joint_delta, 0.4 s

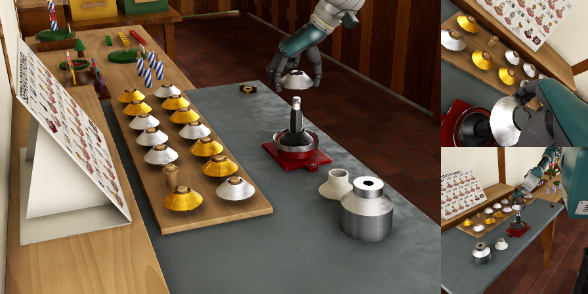R joints 11 97 -55 142 20 -74 111, 301 -360 181, -7 -7 -100, 77 -64 -1, 72, tips 15 2 124, 24 91 125, 6 88 125, -10 41 64, -21 39 59. Torso joints 825. Base. Camera 1335 397 615, -65 -63 -42, -68 73 -4

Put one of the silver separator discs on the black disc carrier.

R483486478482452523524498t499501500i500499500m500499500r500500499l500500500 B500500500
